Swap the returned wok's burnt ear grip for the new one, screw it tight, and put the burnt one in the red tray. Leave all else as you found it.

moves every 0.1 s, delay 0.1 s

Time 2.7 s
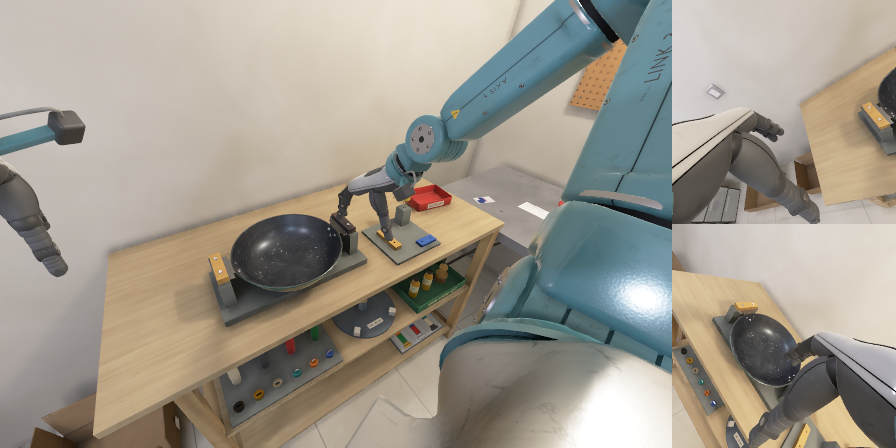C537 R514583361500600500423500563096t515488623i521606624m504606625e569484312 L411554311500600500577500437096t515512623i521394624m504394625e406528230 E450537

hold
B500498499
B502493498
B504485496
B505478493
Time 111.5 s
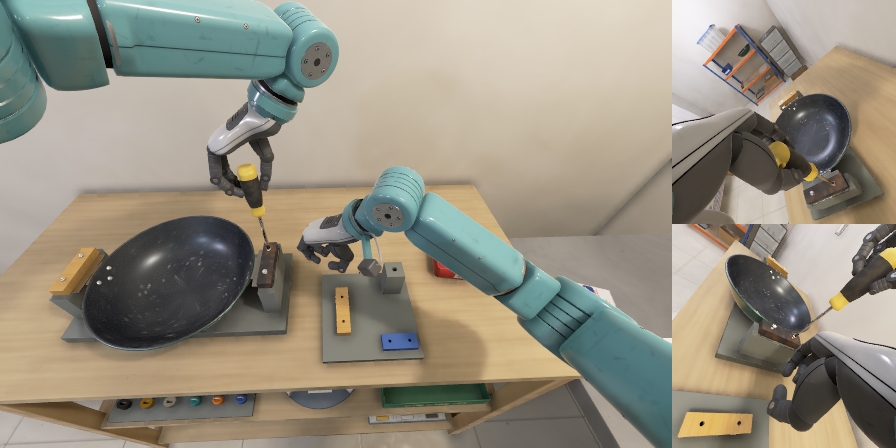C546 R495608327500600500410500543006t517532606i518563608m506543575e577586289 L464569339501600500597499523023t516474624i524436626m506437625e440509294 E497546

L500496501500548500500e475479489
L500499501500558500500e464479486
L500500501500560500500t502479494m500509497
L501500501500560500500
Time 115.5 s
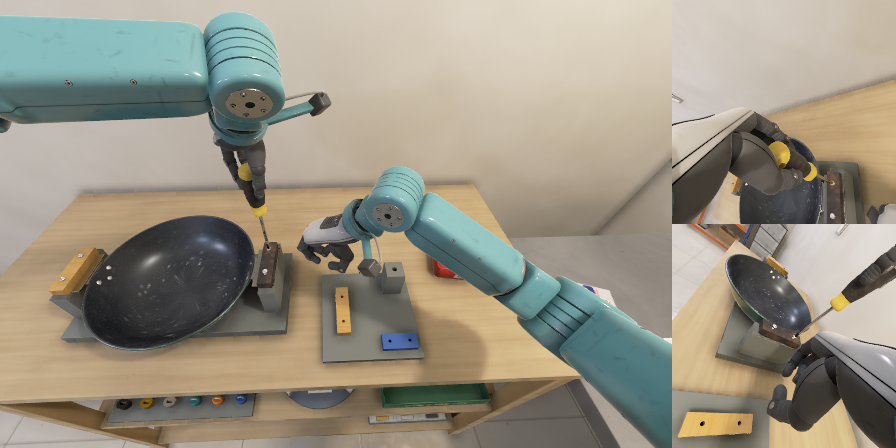C546 R495608327500600500410500543006t517532606i518563608m506543575e577586289 L465569340501600499575499433023t515474624i524436626m506437625e417515292 E497546

L498502499500438501500e551493505
L499501499500441501500e544501504
L500498499500463501500t503479494i498512496
L500494499500491501500
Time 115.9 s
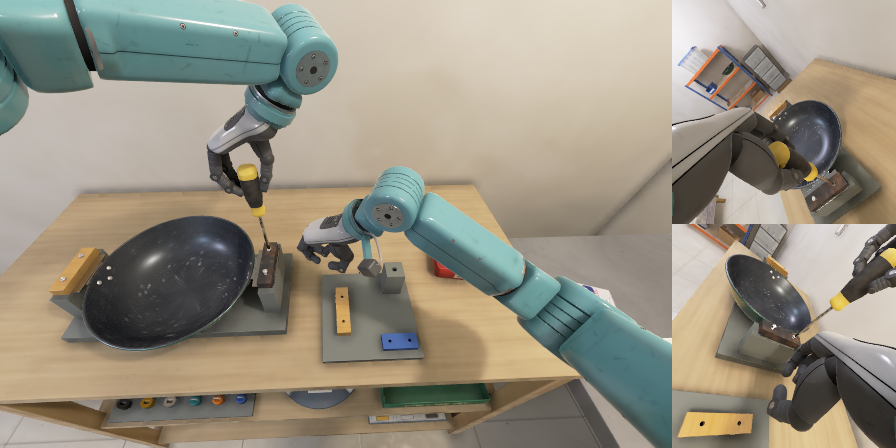C546 R495608327500600500410500543006t517532606i518563608m506543575e577586289 L464569339501600500599500515023t515474624i524436626m506437625e438509294 E497546

L500494500500522500500e492485493
L500497502500546500500
L500499501500558500500
L501499501500560500500
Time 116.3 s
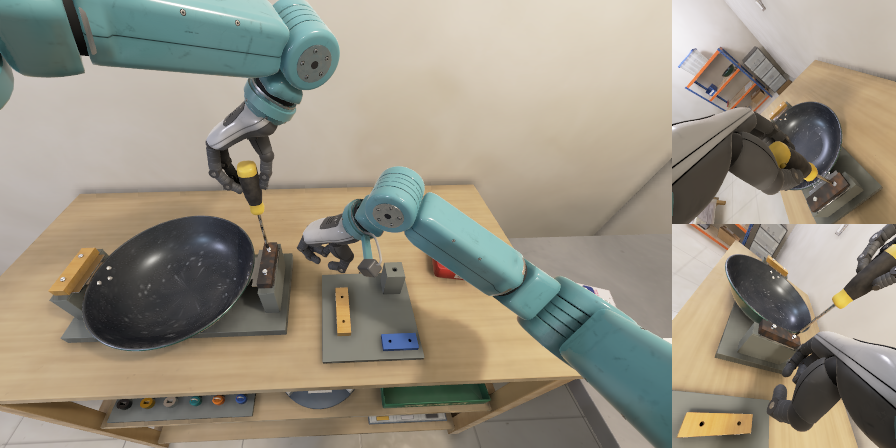C546 R495608327500600500410500543006t517532606i518563608m506543575e577586289 L464568339500600500600500493023t516474625i524436626m506437625e436505292 E497546

L501499501500560500500
L502500500500560500500
L502500499500560500500
L502500499499559500500e449513482
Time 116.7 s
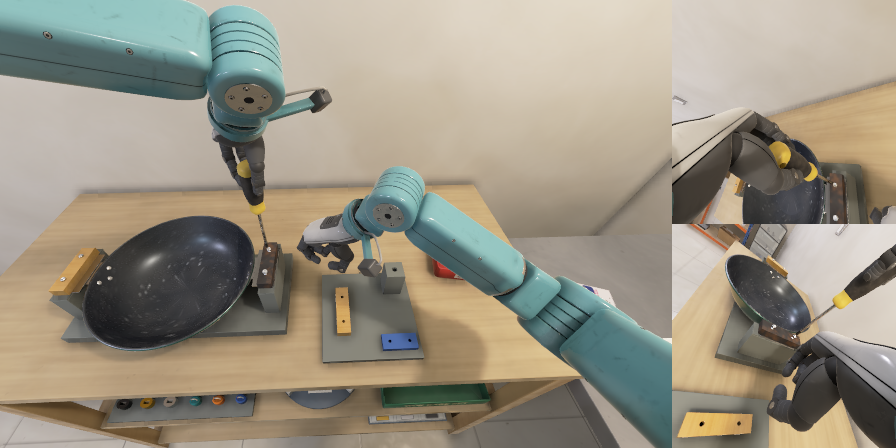C546 R495608327500600500410500543006t517532606i518563608m506543575e577586289 L464568340499600500559500419023t516474625i524436626m506437625e416502286 E497546

L501500499499557500500
L501500499500556499500e460520483
L500500499500552499500
L499500499499547499500
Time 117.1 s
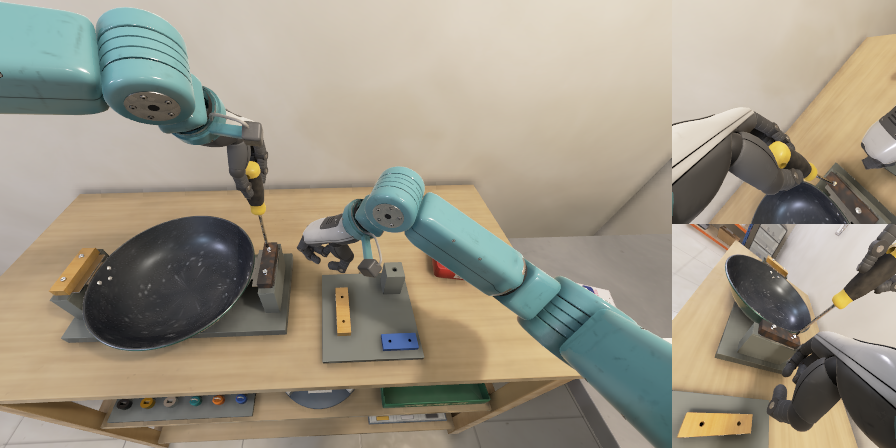C546 R495608327500600500410500543006t517532606i518563608m506543575e577586289 L465568339499600500478500402023t516474625i524436626m506437625e397509279 E497546

L499500499499545500500
L500500500500546500500e493538509
L500500500500547500500e501549516
L498501499500551500500e512548521
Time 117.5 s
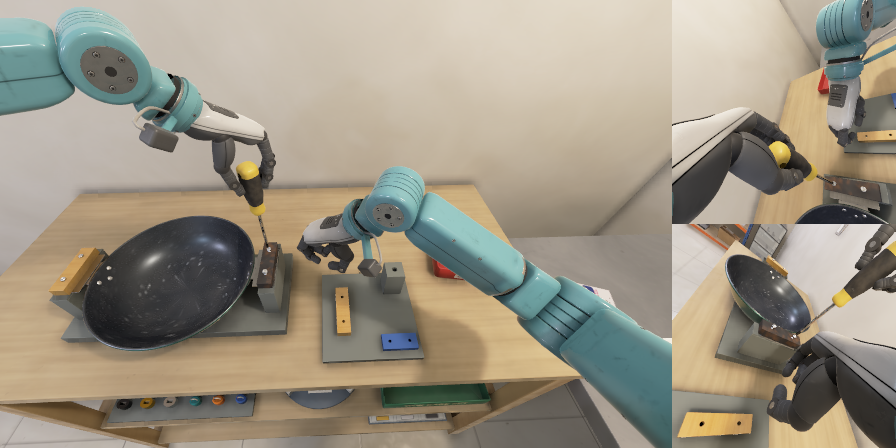C546 R495608327500600500410500543006t517532606i518563608m506543575e577586289 L465567339499600500428499431023t516474625i524436626m506437625e391520279 E497546

L497501499500556500500
L499500499500546499500
L501499499500525500500
hold
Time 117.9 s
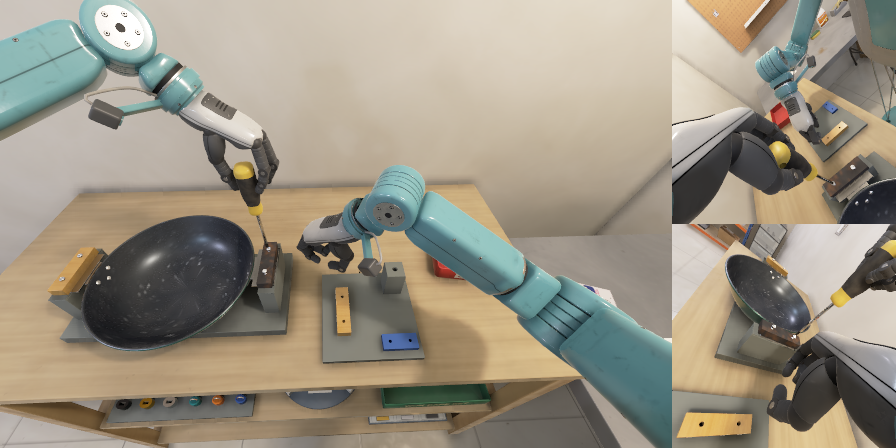C546 R495607327500600500410500543006t517532606i518563608m506543575e577585289 L464567338501600500400501504023t516474625i524436626m506437625e398534287 E497546

hold
hold
L500504501500499500500
L500508501500494500500
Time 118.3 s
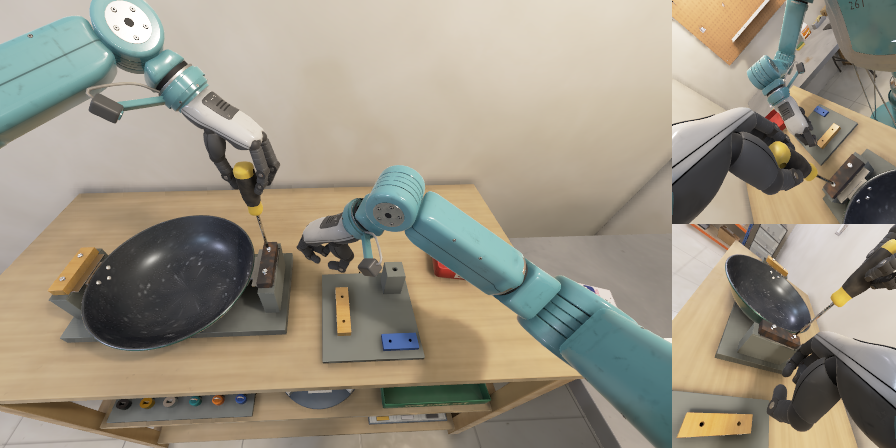C546 R495607327500600500410500543006t517532606i518563608m506543575e577585289 L464567338500600500401500511023t516474625i524436626m506437625e400534288 E497546

L500507501500475501500
L501503501500455501500e473490479
L501503500500447500500
L500502501500448499500
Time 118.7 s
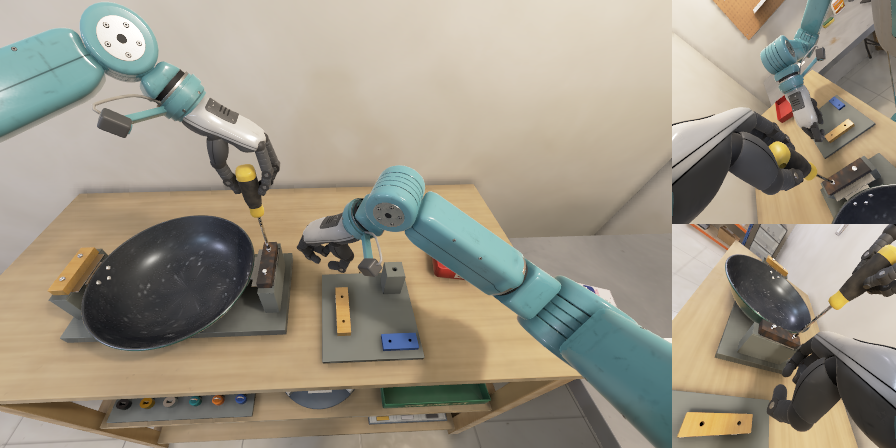C546 R495607327500600500410500543006t517532606i518563608m506543575e577585289 L465569339499600500401499487023t516474625i524436625m506437625e394533284 E497546

L500502501500450499500
L501502501500451500500
L500502501500450500500e509492506
L500502502500446500500
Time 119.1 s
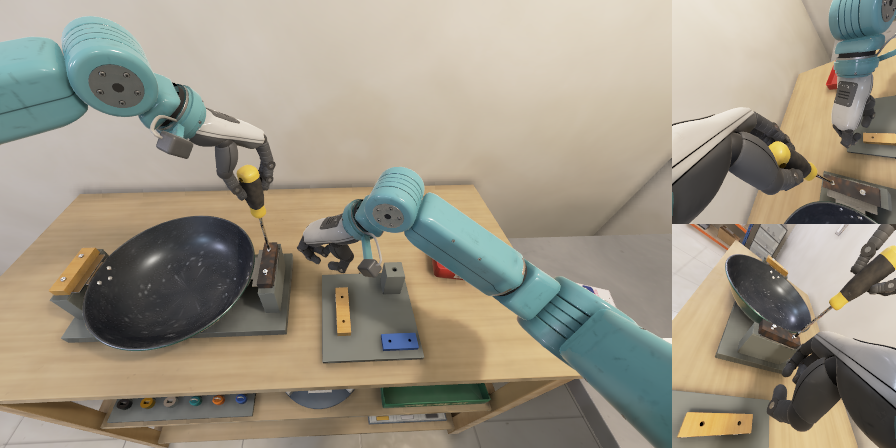C546 R495608327500600500410500543006t517532606i518563608m506543575e577586289 L465569339499600499443499418023t516474625i524436625m506437625e390527280 E497546

L499502502501441500500
L499502502501439501500e540483524
L499502501500438501500e549481523
L499502500500438501500e552478519
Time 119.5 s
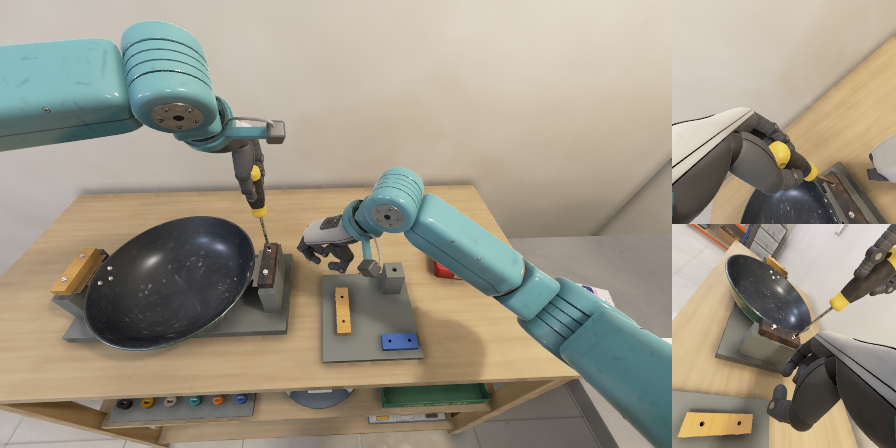C546 R495608327500600500410500543006t517532606i518563608m506543575e577586289 L465569340500600500520499402023t516474625i524436625m506437625e401522287 E497546

L498502499500438501500e557469512
L498502499500438502500e560465505
L498502499500438501500e558477504
L498502499500438501500e550495505
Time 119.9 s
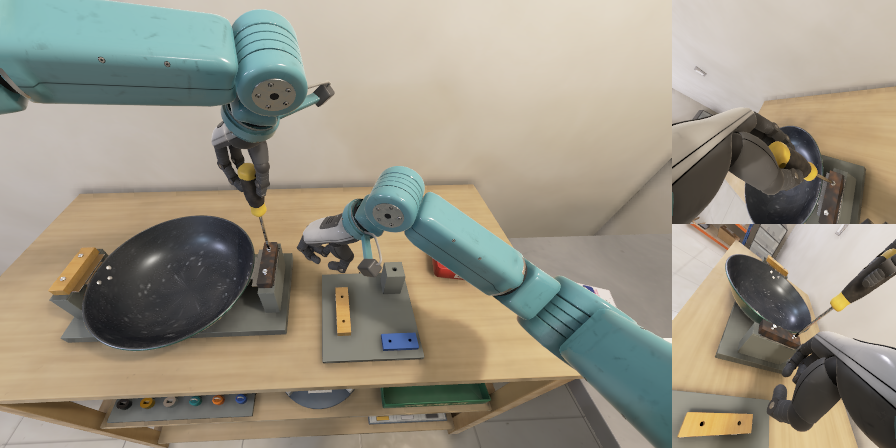C546 R495608327500600500410500543006t517532606i518563608m506543575e577586290 L464569340500600499589499454023t516474625i524436625m506437625e424510293 E497546

L498501499500443501500e542504505
L500498499500466501500
L501494499500494500500e508494498
L500494500500525500500e490484493
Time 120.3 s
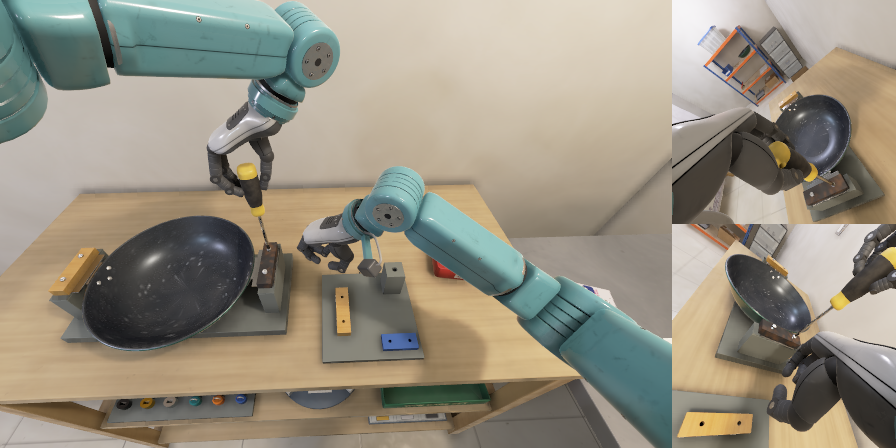C546 R495608327500600500410500543006t517532606i518563608m506543575e577586289 L464569339500600500597500525023t516474625i524436625m506437625e440509294 E497546

L500497501500548500500e475479489
L500499501500558500500
L501499501500560500500
L501499501500560500500
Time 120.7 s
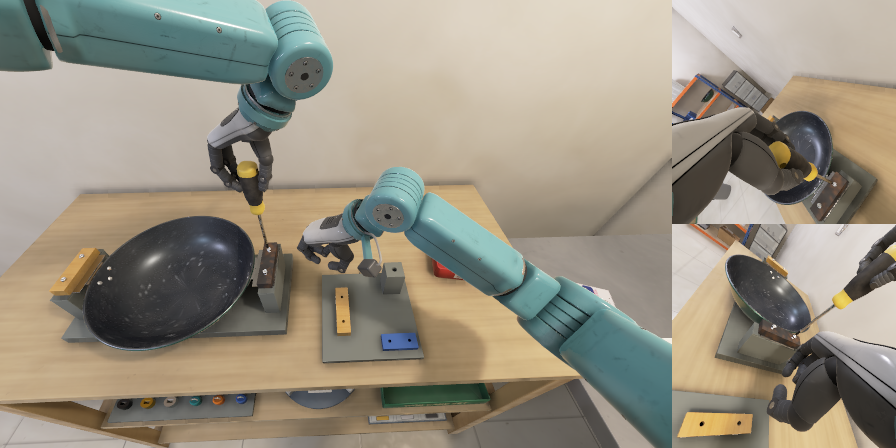C546 R495608327500600500410500543006t517532606i518563608m506543575e577586289 L464568340500600500595500469023t516474625i524436625m506437625e431502290 E497546

L502500500500560500500
L502500499500559500500
L501500499499559500500e449513481
L501500499499558500500
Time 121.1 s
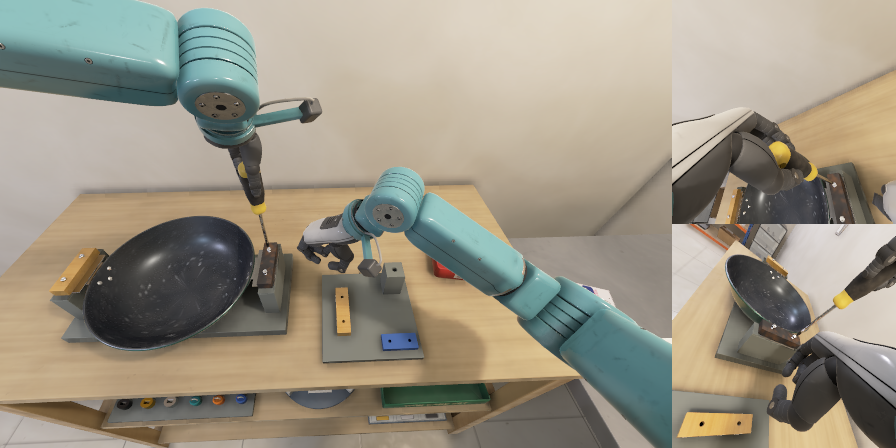C546 R495608327500600500410500543006t517532606i518563608m506543575e577586289 L465568340499600500538500407023t516474625i524436625m506437625e410503284 E497546

L501500499500555500500
L500500499500551499500
L499500499499547499500e480521494
L499500500499545499500
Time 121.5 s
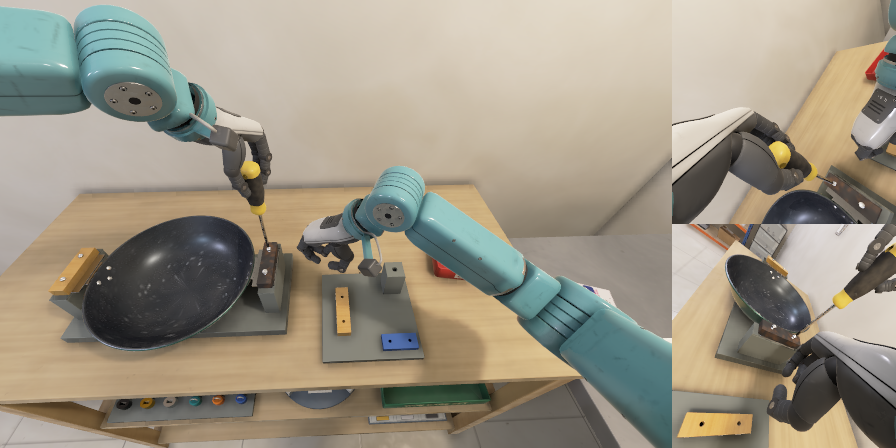C546 R495607327500600500410500543006t517532606i518563608m506543575e577586289 L465567339499600500459500409023t516474625i524436625m506437625e394511278 E497546

L500500500500546500500e494538510
L499500499500547500500e501549516
L498501499500551500500e513546521
L498501499500556500500
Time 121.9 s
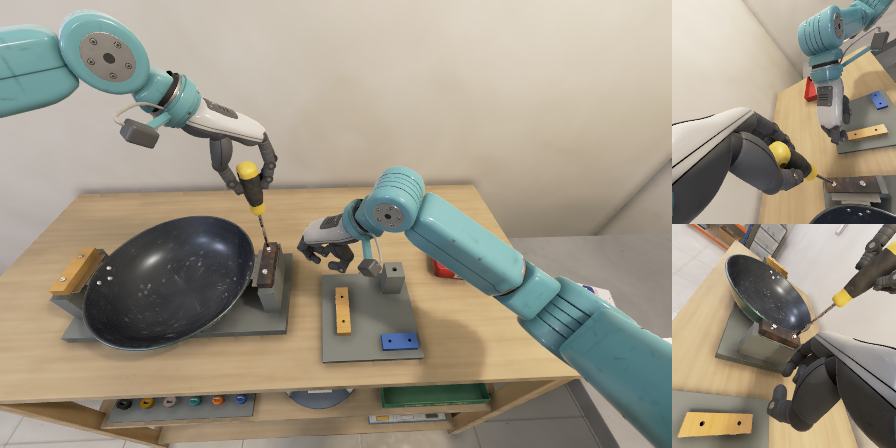C546 R495608327500600500410500543006t517532606i518563608m506543575e577586289 L465567339499600500416499446023t516474625i524436625m506437625e391526281 E497546

L499500499500545500500
L501499499500523500500
hold
hold
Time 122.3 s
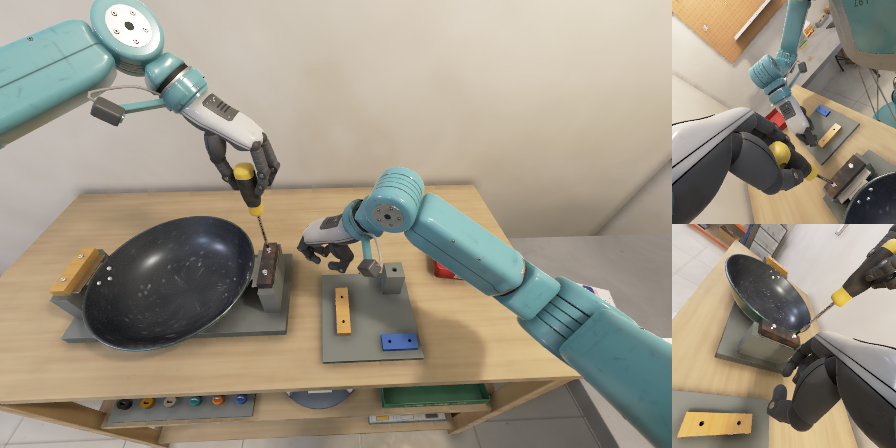C546 R495608327500600500410500543006t517532606i518563608m506543575e577586289 L464568338500600500400500509023t516474625i524436625m506437625e400534288 E497546

hold
L500500502
hold
L499504501500499500500
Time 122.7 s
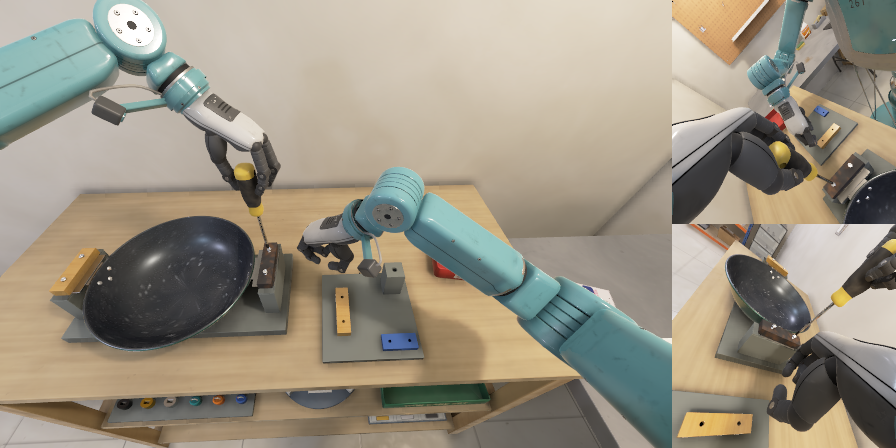C546 R495608327500600500410500543006t517532606i518563608m506543575e577586289 L464568338500600500401500511023t516474625i524436625m506437625e400534288 E497546

L500507500500495500500
L500506500500477500500
L500503501500457500500
L500503500500449500500e473487478
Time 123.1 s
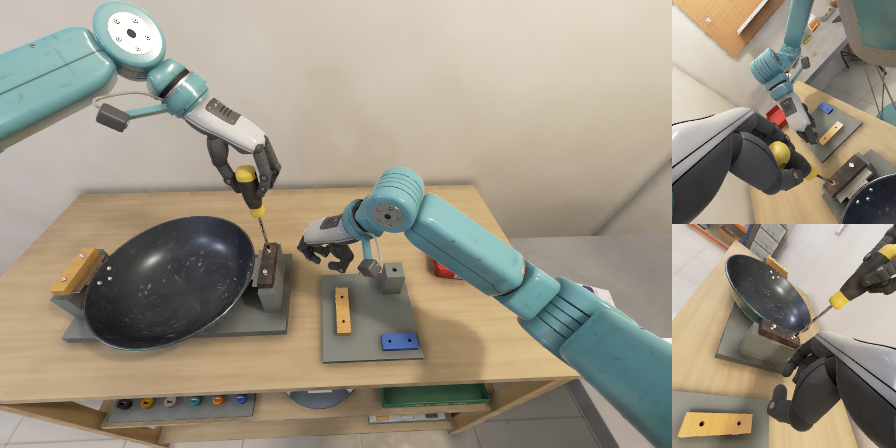C546 R495608327500600500410500543006t517532606i518563608m506543575e577586289 L465569339500600500400500504023t516474625i524436625m506437625e397534287 E497546

L501502500500449500500
L501502501500450500500
L501502501500450499500
L500502501500448500500
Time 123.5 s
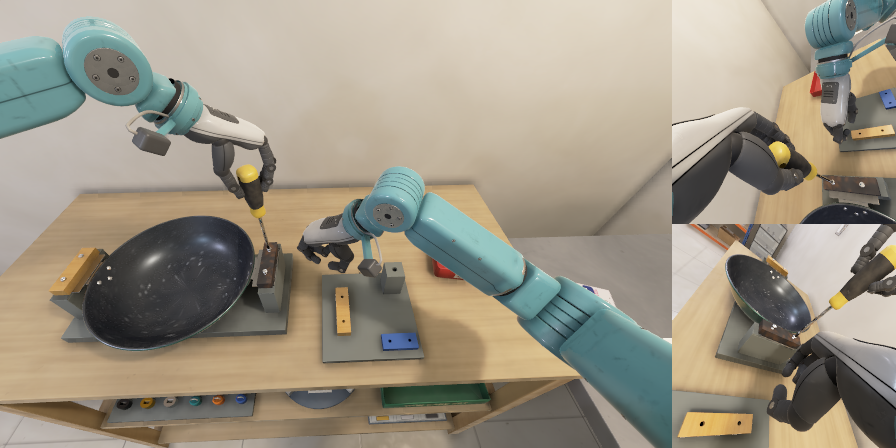C546 R495608327500600500410500543006t517532606i518563608m506543575e577586289 L465569339499600500427499431023t516474625i524436625m506437625e390528280 E497546

L499502501500445500500
L500502502501443500500t502478494
L500502501501442500500
L499502501500442501500
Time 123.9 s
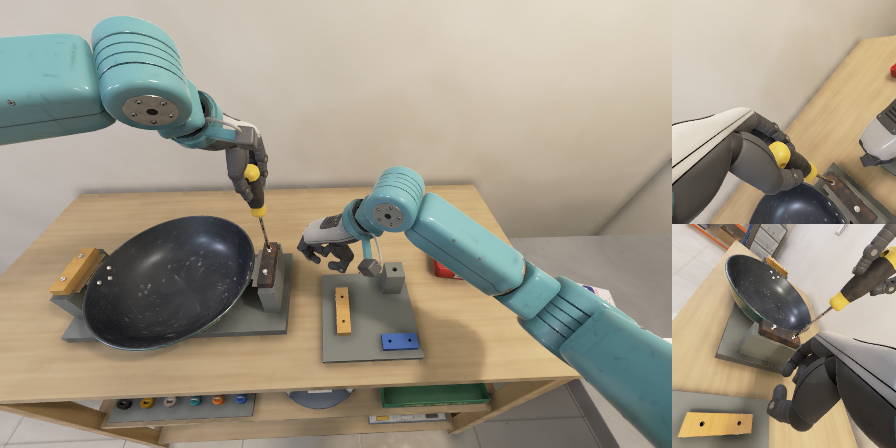C546 R495608327500600500410500543006t517532606i518563608m506543575e577586290 L465569339500600499496499400023t516474625i524436625m506437625e397522284 E497546

L498502501500442501500e547489521
L499502500500442501500e553477515
L499502499500442501500e556469508
L498502499500442501500e554476505
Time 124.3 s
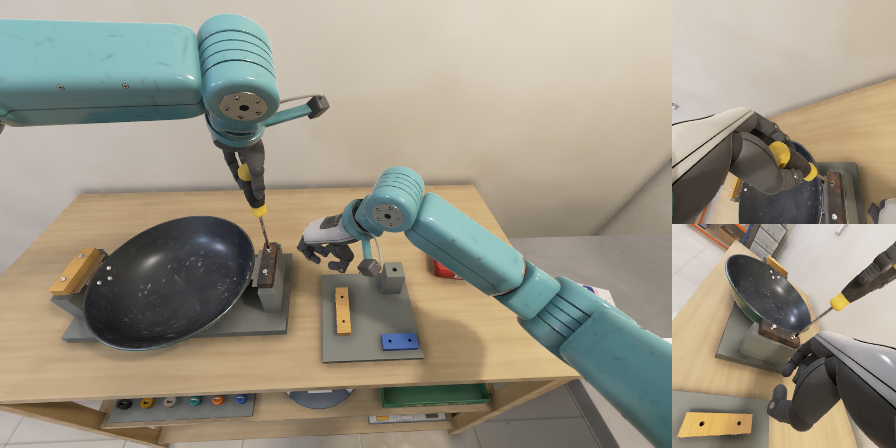C546 R495608327500600500410500543006t517532606i518563608m506543575e577586289 L465569340501600499571499429023t515474625i524436625m506437625e416516292 E497546

L498502499500442501500e549488504
L499502499500442501500e546497504
L500502499500442501500e542505504
L500502499500444500500e535511505
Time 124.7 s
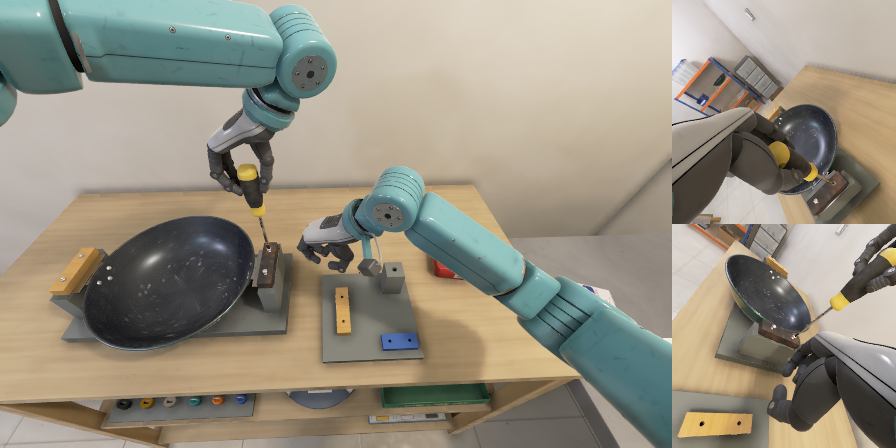C546 R495608327500600500410500543006t517532606i518563608m506543575e577586289 L464569339500600500600500494023t515474625i524436625m506437625e436509294 E497546

L500502499499447500500e532511502
L500502499499453500500e531508500
L502501500500472500500
L502501500501490500500
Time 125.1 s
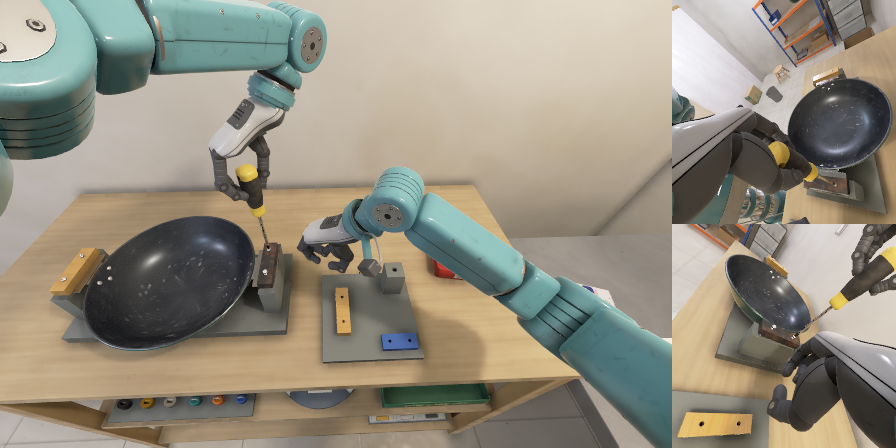C546 R495608327500600500410500543006t517532606i518563608m506543575e577586289 L464569339501600499569500572023t515474624i524436625m506437625e450512295 E497546

L500502500
hold
hold
L500499500499502500500
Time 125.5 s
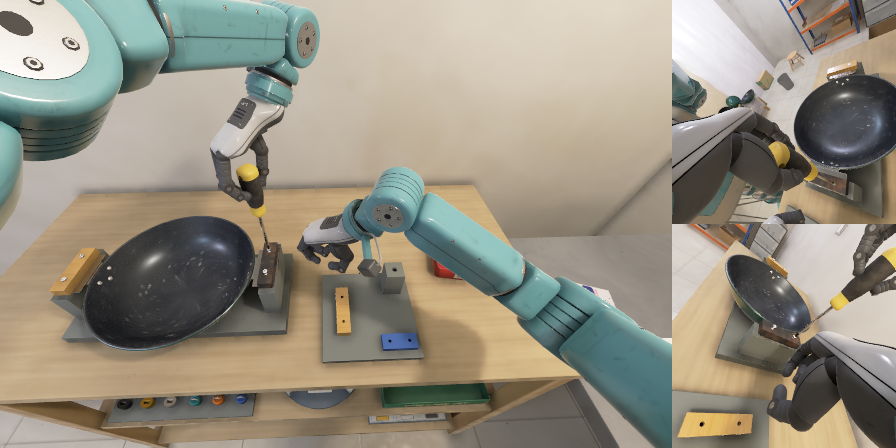C546 R495608327500600500410500543006t517532606i518563608m506543575e577586289 L464569339501600500563499578023t515474625i524436625m506437625e451513295 E497546

L500496500499504500500
L499488500500505500500e506489495
L498479499500505500500e510482490
L488478496500514500500e496472489
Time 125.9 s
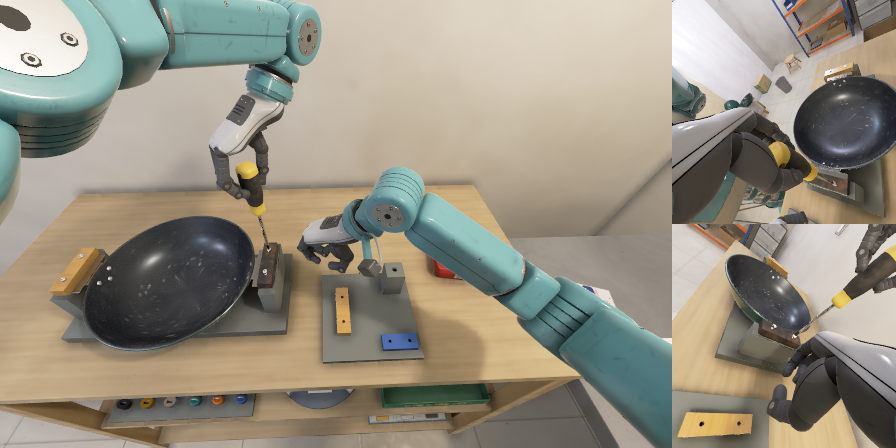C546 R495608327500600500410500543006t517532606i518563608m506543575e577586289 L464568339501600499566500576023t515474625i524436625m506437626e452511294 E497546

L474485493500529500500e468464486
L463490490500540500500e445464483
L458495488500547500500e433472481
R499500500 L456498488500551500500e428478474
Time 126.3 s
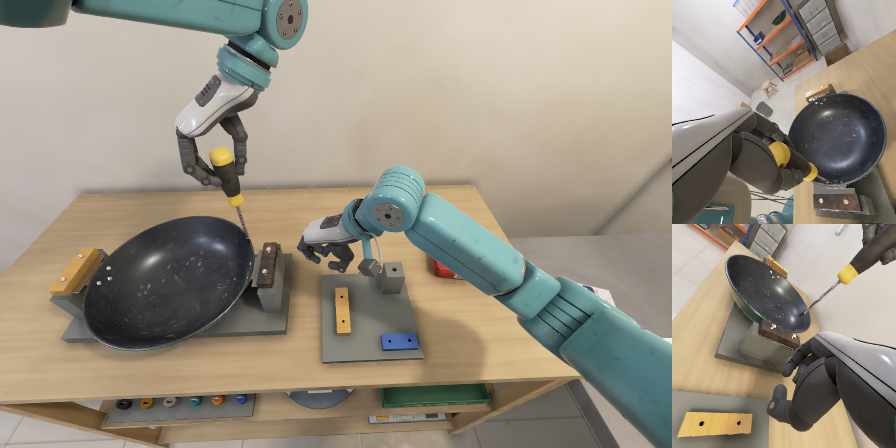C546 R495608327500600500410500543006t517532606i518563608m506543575e577586289 L454560336500600499589500546023t515474625i524436625m506437626e441498288 E497546

R492500500500499500500 L454499488500553500500e428483467
R483499501500497500500 L454500487500553500500e423497463
R473499501500495500500 L460501488500546500500t503479494i498511497e426513466
R467499501500494500500 L469501490500536500500e438523471
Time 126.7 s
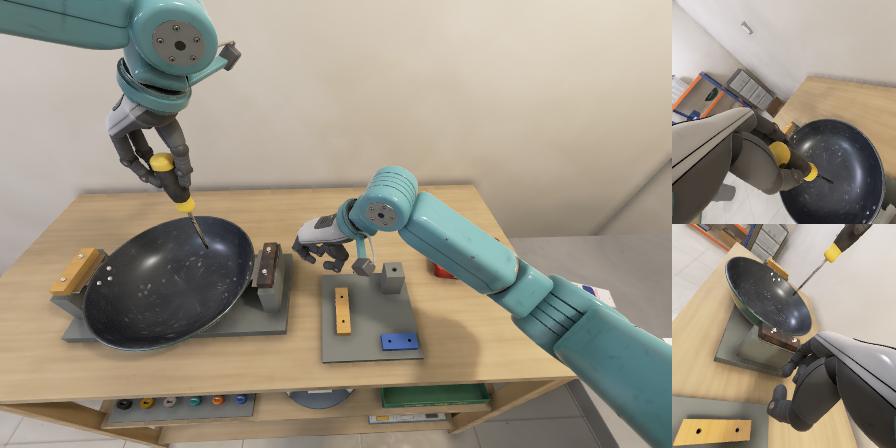C546 R491608327500600500409500542006t517532606i518563608m506543575e574585290 L436560331500600500596500473023t515474625i524436625m506437626e410491275 E497546

R463498502500494500500 L481500495500521501500e463518482
R461498502500494500500
R463498502500494500500
R468499501501494500500
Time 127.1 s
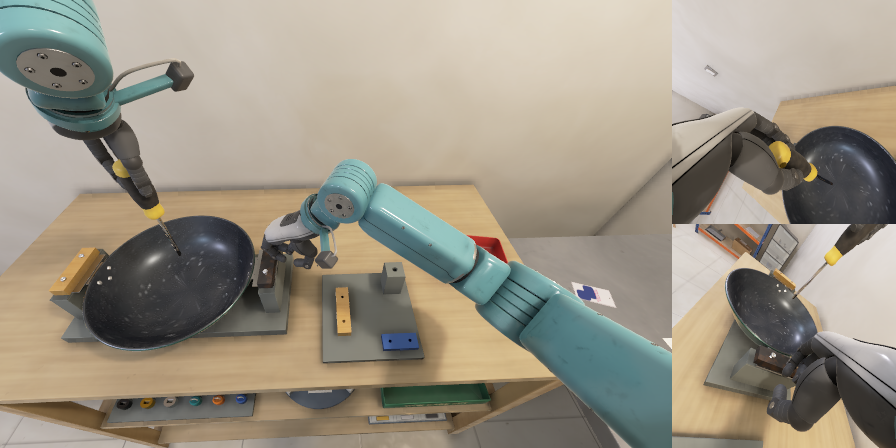C546 R476607328500600499406501533006t517532606i518563608m506543575e561582294 L427560328500600500581500441023t516474625i524436626m506437626e393498267 E497546

R477504501501496500500
R487509501 L500500499500500500500t502480495
R495508501500499501500
R499504500
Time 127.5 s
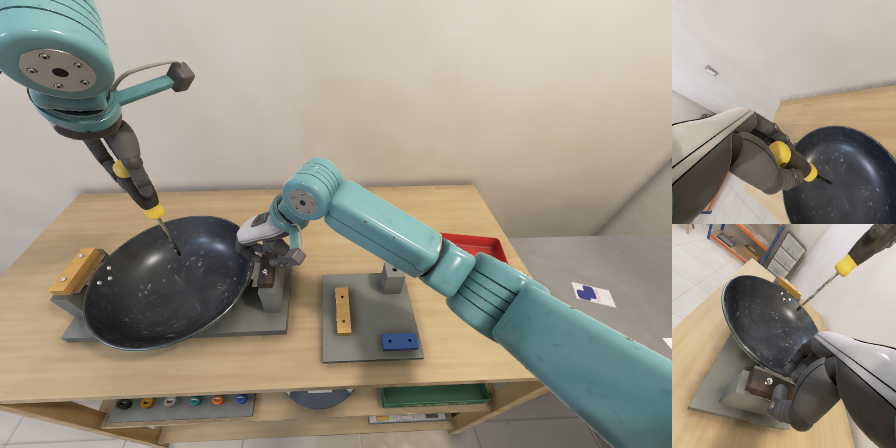C546 R466608328501600500404501528006t517532606i518563608m506543575e552580295 L427560328499600500581500442023t516474625i524436626m506437626e393498267 E497546

Lt502481495m500508497
Li499511497m500507497
R500500500 Lt502482495i499510497
R500500499
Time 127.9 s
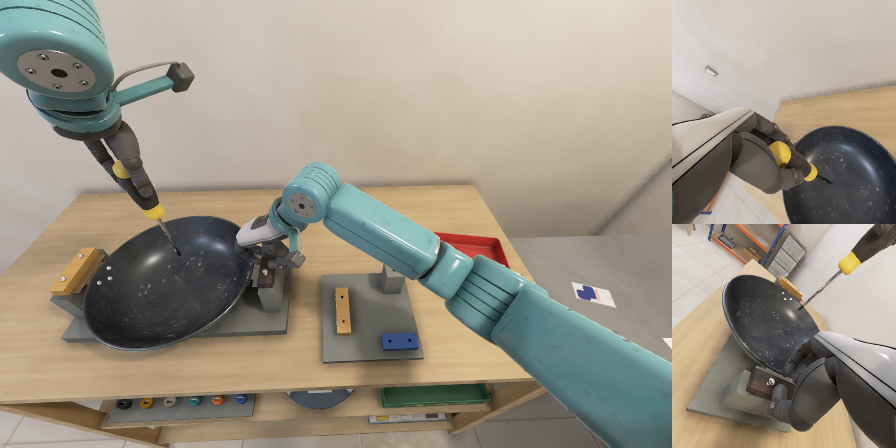C546 R466609328500600500404500527006t517532606i518563608m506543575e551581295 L427560328500600500581500442023t516474625i524436626m506437626e393498267 E497546

R499501497 Lt502483495
R499503496
R498504495
R499505496 Lt502481495
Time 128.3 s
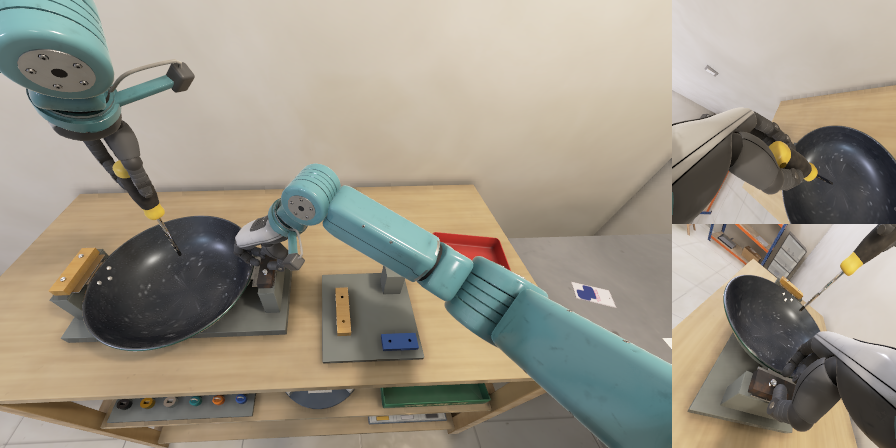C546 R465610327500600500404500527006t517532606i518563608m506543575e551581294 L427560328500600500581500442023t516474625i525436626m507437626e393498267 E497546

R499505497 Lt502480494i498511497m499508497
R500504499
R500502500
hold
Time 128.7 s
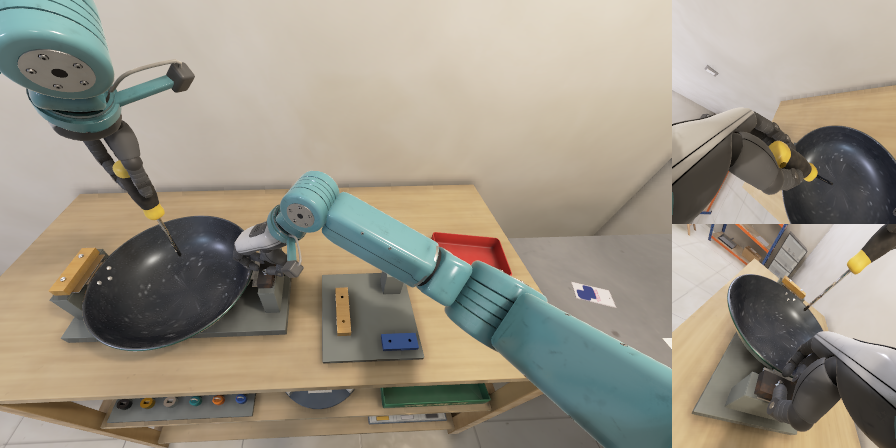C546 R465612326500600500404500527006t517532606i518563608m506543575e552582293 L427560328499600500581500442023t516474625i525436626m506437626e393498267 E497546

hold
Rt500501500i500498500
Rt500505500i500495500
Ri500495500
Ri500495500
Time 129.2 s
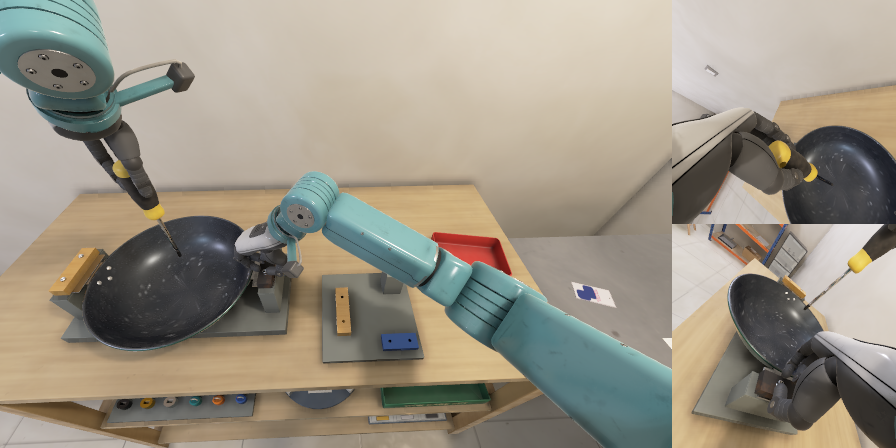C546 R465612326500600500404500527002t517534606i518560608m506543575e552582293 L427560328499600500581500442023t516474624i525436626m506437626e393498267 E497546

Rt500497500i501495500
Ri501495500
Rt500498500
Rt500502499i500498498m500500498
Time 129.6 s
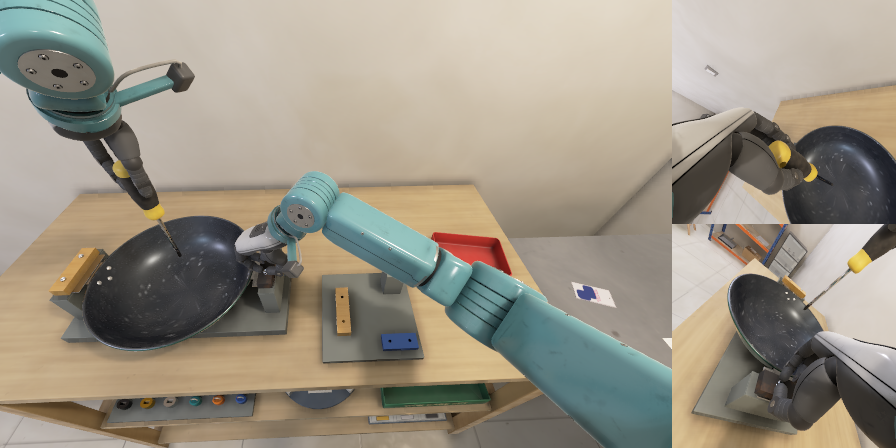C546 R465612326500600500404500527001t517533606i519554608m506543575e552582293 L427560328500600500581500442023t516474624i525436626m506437626e393498267 E497546

Rt501504499i500498498m500500497
Rm500500497 Lt502482495
Rm500500497
R500500500t500502499m500500497
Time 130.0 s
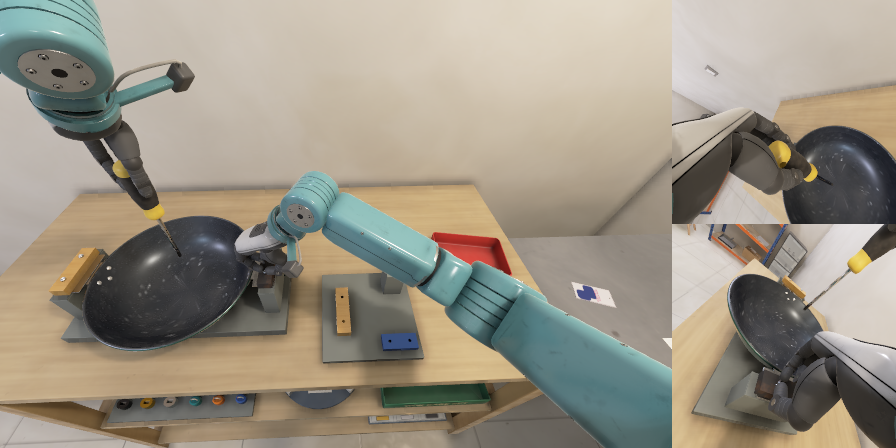C546 R465612326500600500404500527000t518535606i519554608m506544572e552582293 L427560328499600500581500442023t516474624i525436626m506437626e393498267 E497546

R500498500m500500497
R500496500m500500497
R500493500
R501489499t500503499i501497499
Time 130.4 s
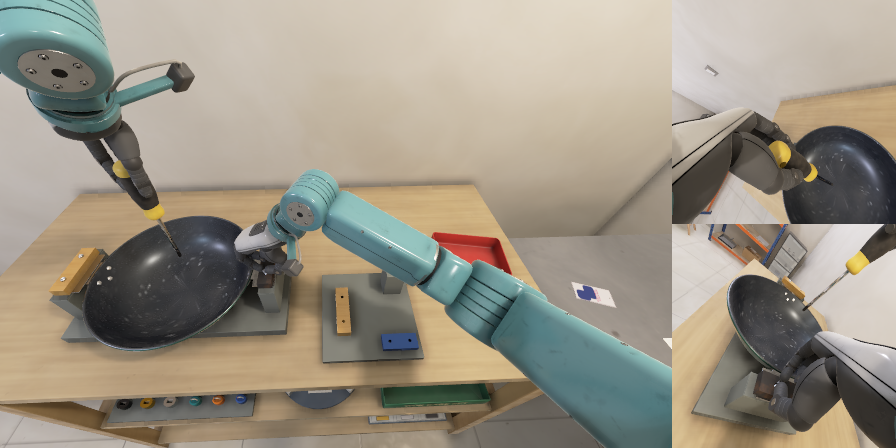C546 R465611326500600500404500527000t518535606i519554608m506544568e552582294 L427560328500600500581500442023t516474624i525436626m506437626e393498267 E497546

R502485499
R513489496
R526497491
R539503486
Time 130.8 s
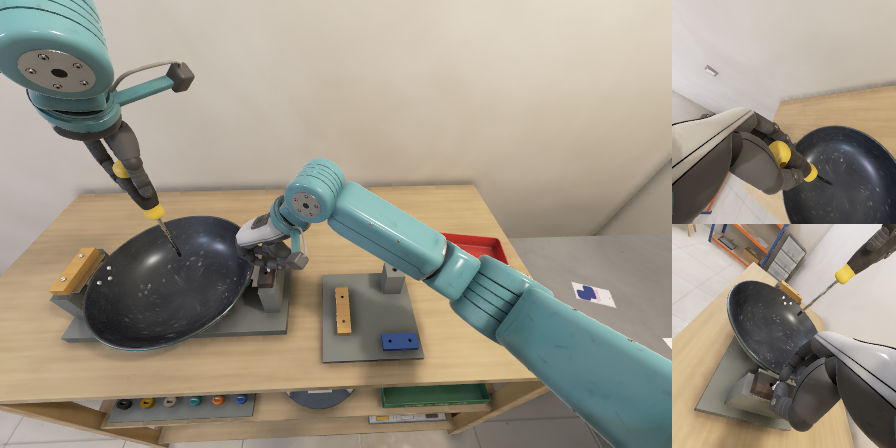C546 R469606325500600500404500527000t518535606i520553608m506544567e553581295 L427560328500600500581500442023t516474624i525436626m506437626e393498267 E497546

R546505484
R550508483
R552512482
R547522483
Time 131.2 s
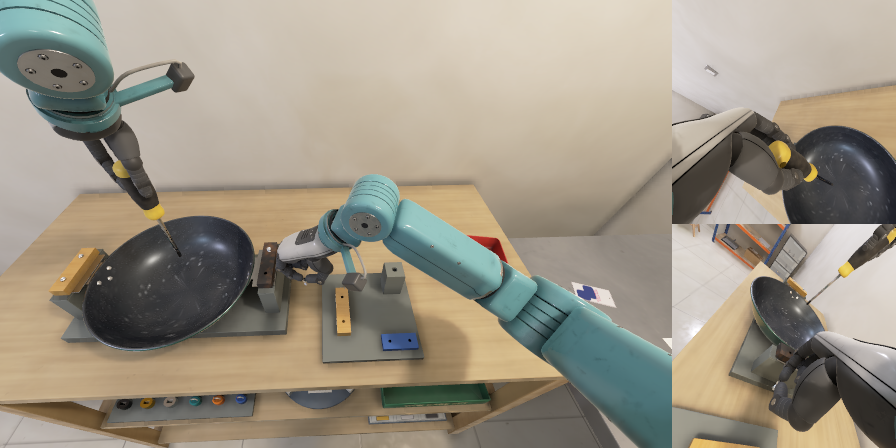C546 R485608319500600500404500527000t518535606i520553608m506544567e571586290 L427560328500600500581500442023t516474624i525436626m506437626e393498267 E497546

R538533486
R526537490
R516535494
R508530498
